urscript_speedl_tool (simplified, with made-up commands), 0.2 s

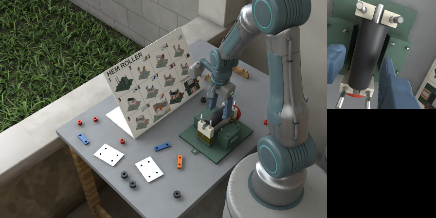R 159 1044 1026, -7 100 7, -70 -10 71, 53. Base. Camera 1189, -2 72 70, 100 3 0

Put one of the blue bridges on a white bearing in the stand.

speedl(in_tool([0.071, 0.119, -0.076, -0.02, 0.09, -0.92]), a=5)
rq_move(39)
set_base([0.000, 0.000, 0.00])
